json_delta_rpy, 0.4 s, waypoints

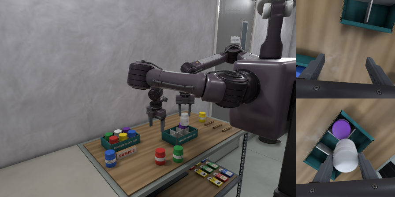R 494 -10 165, -1 0 -100, -66 -75 1, 47. L 515 195 127, 10 -9 -99, -98 -18 -8, 80. Base. Camera -253 769 553, 80 -54 -26, -57 -82 -2

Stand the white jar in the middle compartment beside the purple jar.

{"right": {"position": {"x": 33.7, "y": 38.3, "z": -2.1}, "rotation": {"roll": 0.1, "pitch": -0.5, "yaw": 0.0}, "grip": 0.37}, "left": {"position": {"x": -5.9, "y": 111.9, "z": -3.1}, "rotation": {"roll": 3.0, "pitch": 1.4, "yaw": -19.1}}, "base": {"forward": -0.1, "left": 0.0, "turn_left": 0.0}}
